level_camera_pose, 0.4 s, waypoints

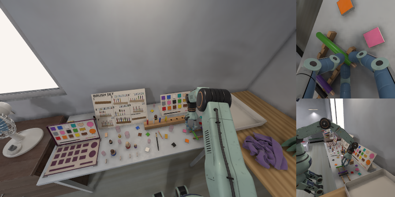R 357 714 432, 11 85 -52, -16 53 83, 11, tips 0 -10 147, 13 7 147, -14 7 147. Base. Camera 730, 0 67 75, 100 0 0
R589678358511585448484553583011t500500500i500500500m500500500 B500500500

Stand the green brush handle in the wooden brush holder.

R589678358511585448484553583000t500506497i491496495m508495496
